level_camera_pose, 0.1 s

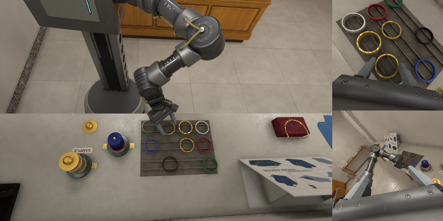R -287 251 477, 87 42 -26, -44 40 -81, 110. L 78 742 290, 39 83 -41, -72 0 -69, 65. Base. Camera 765, 8 89 45, 100 -9 0
R428563369587542474456540419110 L520686323539583459428500431065 B500500500

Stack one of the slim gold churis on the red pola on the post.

L516678321537583457424500435062
